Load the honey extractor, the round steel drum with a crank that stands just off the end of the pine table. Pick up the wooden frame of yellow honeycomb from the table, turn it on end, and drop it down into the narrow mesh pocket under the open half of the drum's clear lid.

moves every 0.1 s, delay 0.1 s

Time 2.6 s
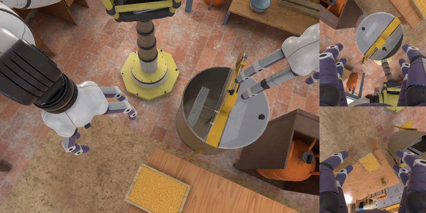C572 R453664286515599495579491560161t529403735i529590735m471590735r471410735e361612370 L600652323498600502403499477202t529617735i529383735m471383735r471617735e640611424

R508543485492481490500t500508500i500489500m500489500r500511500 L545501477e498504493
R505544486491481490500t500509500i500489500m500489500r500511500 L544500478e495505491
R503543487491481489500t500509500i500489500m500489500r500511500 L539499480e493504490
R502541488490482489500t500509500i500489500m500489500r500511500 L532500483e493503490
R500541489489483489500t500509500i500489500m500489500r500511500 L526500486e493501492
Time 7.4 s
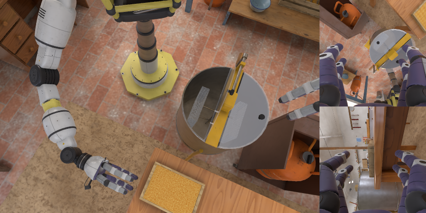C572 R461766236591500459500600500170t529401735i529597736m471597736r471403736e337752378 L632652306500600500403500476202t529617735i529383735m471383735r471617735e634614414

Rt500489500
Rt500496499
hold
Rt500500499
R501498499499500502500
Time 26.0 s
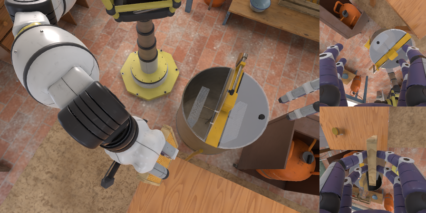C572 R493661264523596487414527544023t529474733i529523732m471523732r471474734e405623361 L631652306500600500403500476202t529617735i529383735m471383735r471617735e634615414

R509479549506498507500e511483513
R518484550505496507500e514486513
R526490547505496505500e519490511
R532493544505497504500e523493511
R536495542504497503500e527494511
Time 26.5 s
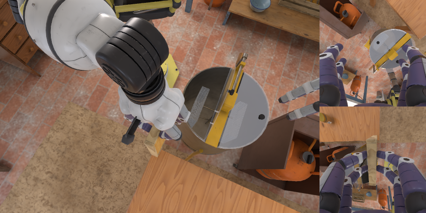C572 R501652289511599493410513543023t529475733i529523732m471523732r471474733e408613368 L632652306500600500403500476202t529617735i529383735m471383735r471617735e634615414

R538497541503497502500
R538499541503498501500
R537499539
R538500539
R538502539
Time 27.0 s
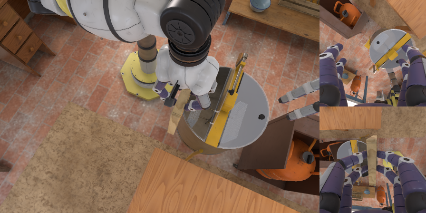C572 R521652311507600496409508541023t529475733i529523732m471523732r471474733e420609374 L631652306500600500403500476202t529617735i529383735m471383735r471617735e634615414

R538506539
R537510538
R533517534
R530525531t500529486i500463483e508503501
R523536525e501507495
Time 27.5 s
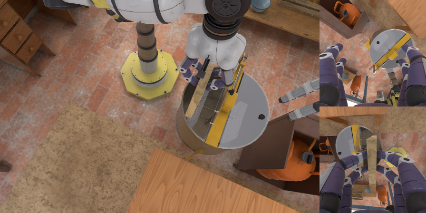C572 R541659331507600496409508541023t529475733i529523732m471523732r471474733e430609378 L632652306500600500403500476202t529617735i529383735m471383735r471617735e634615414

R515542517e495512489
R507542509e492513487
R503537504e491513487
R501527502e492511489
R500517501e494507492
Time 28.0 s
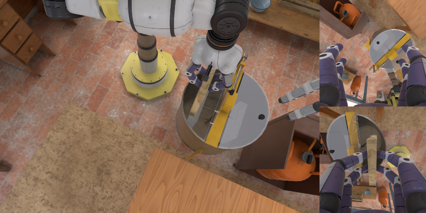C572 R547680338507600496409508541023t529475733i529523732m471523732r471474733e429614374 L632652306500600500403500476202t529617735i529383735m471383735r471617735e634615414

R499509500
hold
hold
hold
R501499499
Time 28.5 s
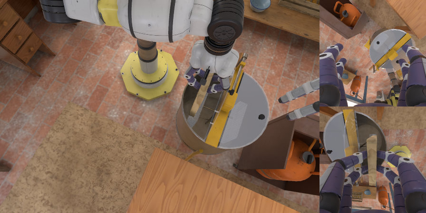C572 R547686338508600496409509540023t529475733i529523732m471523732r471475733e428616372 L632652306500600500403500476202t529617735i529383735m471383735r471617735e634615414

R502501499500500498500
R502503499500500497500
R502503499500500497500
R502502499
R502501499500500498500
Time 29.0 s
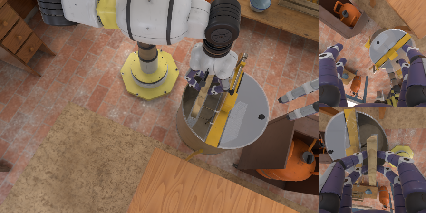C572 R548688337511599496409511540023t529475733i529523732m471523732r471475733e426617370 L631652306500600500403500476202t529617735i529383735m471383735r471617735e634615414

R501500499
R499499500
R499502500
R500507500
R500511500501500499500
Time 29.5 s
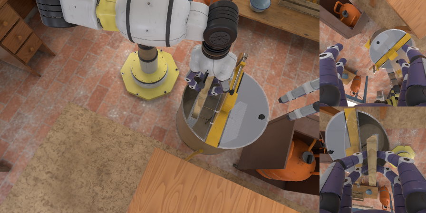C572 R549690337512599496409513540023t529475733i529523732m471523732r471475733e425618370 L632652306500600500403500476202t529617735i529383735m471383735r471617735e634615414

R500512501
R500514500
R500517500
R501523500500500499500
R502528500
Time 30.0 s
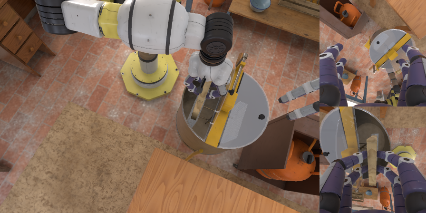C572 R549700337512599496409513540023t529475733i529523732m471523732r471475733e424621367 L632652306500600500403500476202t529617735i529383735m471383735r471617735e634615414

R502530500500500498500
R502531500e497510493
R502529499
R502529500500500498500
R502530500
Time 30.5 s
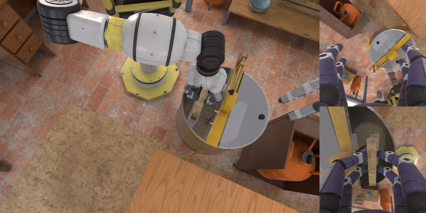C572 R550718336514599496410514541023t529475733i529523732m471523732r471474733e424627363 L631652306500600500403500476202t529617735i529383735m471383735r471617735e634615414

R502529499
R502524500
R502519500499500498500
R502512500
R502507500
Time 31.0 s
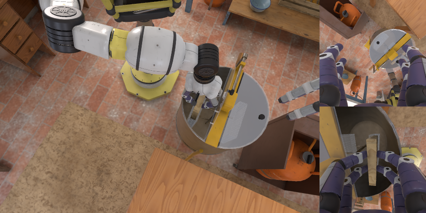C572 R551732336514599495410515541023t529475733i529523732m471523732r471474734e424634360 L631652306500600500403500476202t529617735i529383735m471383735r471617735e634615414

hold
hold
R501497499t500530485i500464483m500464483
hold
R500498500500500500500
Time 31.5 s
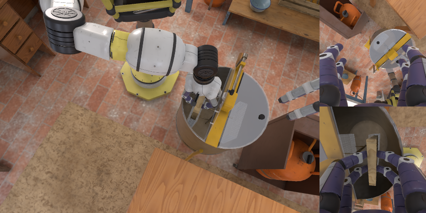C572 R551735336514599495410515541023t529475733i529523732m471523732r471474734e424635360 L631652306500600500403500476202t529617735i529383735m471383735r471617735e634615414

hold
R500497500500500499500
hold
R500497500500500500500
R500498501
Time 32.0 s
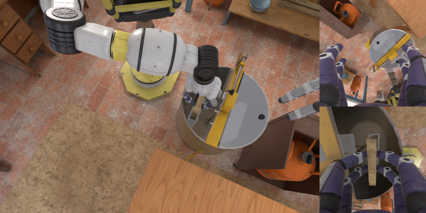C572 R551735336513599495410514541023t529475733i529523732m471523732r471474734e424635360 L631652306500600500403500476202t529617735i529383735m471383735r471617735e634615414

R500498500500500499500
hold
R500497500
hold
R500499500t500526488i500469487m500469486r500533486
